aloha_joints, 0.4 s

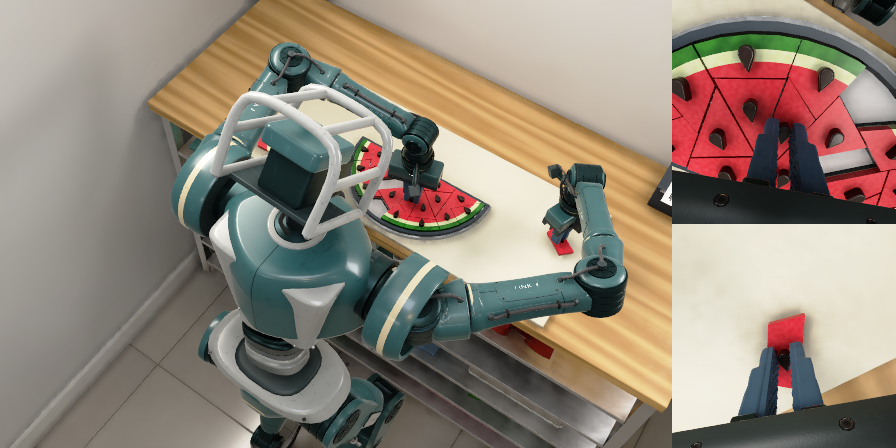R joints 98 50 -114 82 -82 73 -41, 521 -327 39, 0 1 -100, 94 -33 0, 12. L joints 93 13 -103 96 93 -77 -82, 413 -11 51, -1 -1 -100, -27 96 0, 11. Torso joints 417. Base. Camera -519 -471 1521, 44 32 -84, 58 -81 0
[1.629, 0.220, -1.805, 1.668, 1.619, -1.339, -1.437, 0.10, 1.703, 0.873, -1.986, 1.434, -1.434, 1.270, -0.713, 0.11, 0.417, 0.000, 0.000, 0.000]

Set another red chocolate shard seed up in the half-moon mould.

[1.628, 0.219, -1.806, 1.668, 1.618, -1.338, -1.437, 0.24, 1.703, 0.873, -1.986, 1.434, -1.433, 1.270, -0.713, 0.07, 0.417, 0.000, 0.000, 0.000]
